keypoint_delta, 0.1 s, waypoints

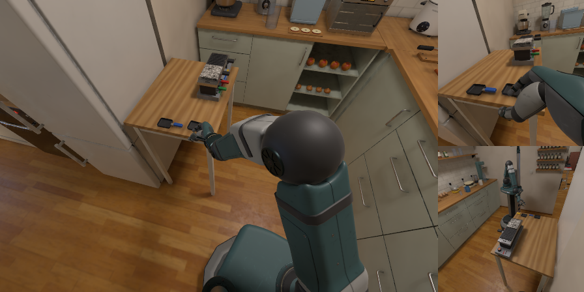R -115 607 471, -73 65 23, 30 -1 95, 18, tips 15 24 124, 15 70 126, 6 43 74. Base. Head 33 56. Camera 698, 0 83 56, 100 0 0

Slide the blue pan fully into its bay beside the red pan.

R490500520499500497502500505t500500500i500499500m500500500 E497500
